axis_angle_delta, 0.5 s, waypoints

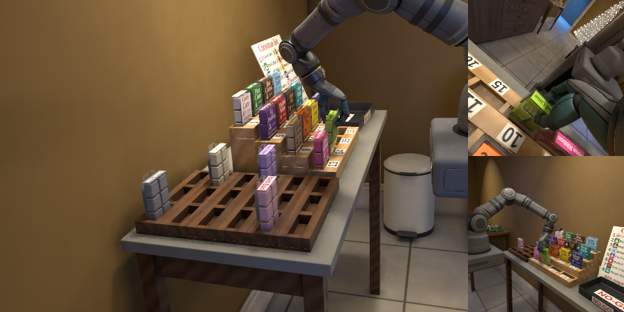R 418 -167 908, 12 -10 -99, -99 4 -13, 20, tips 12 24 104, 18 56 105, 4 57 105. Base. Camera 208 1090 1259, 35 -88 -32, -94 -34 -10

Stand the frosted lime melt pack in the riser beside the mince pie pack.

position: 1.3 -0.9 -2.3; rotation: 0.57 0.82 0.00 7.9; gripper: 0.6; thumb: 0.1 1.2 -0.3; index: 0.0 -0.7 -0.2; middle: 0.0 -0.4 -0.1
base: 0.0 0.0 0.0
